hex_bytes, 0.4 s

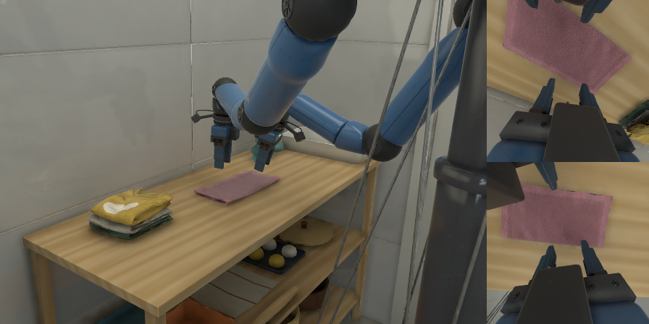R 69 439 1343, -22 96 15, 35 -6 93, 51. L -55 439 1354, -3 100 4, -31 2 -95, 49. Base. Camera 526, 1 31 95, 100 -2 0

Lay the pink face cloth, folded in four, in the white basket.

86E74583B7FA7F899676181674A82D7E18629D4796800800800
